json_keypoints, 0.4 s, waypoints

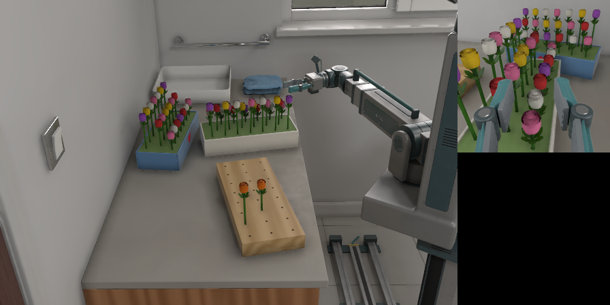R 628 -162 198, 57 82 -4, 82 -57 0, 40. Base. Camera -293 1513 983, 51 -70 -49, -82 -58 -3
{"arm": {"points": [559.5, -260.8, 202.4, 602.8, -145.0, 197.8, 652.3, -179.1, 197.8]}, "base": [0.0, 0.0, 0.000]}

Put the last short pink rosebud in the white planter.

{"arm": {"points": [561.2, -265.1, 201.8, 581.6, -133.5, 197.8, 676.9, -199.2, 197.6]}, "base": [0.1, -0.1, 0.000]}
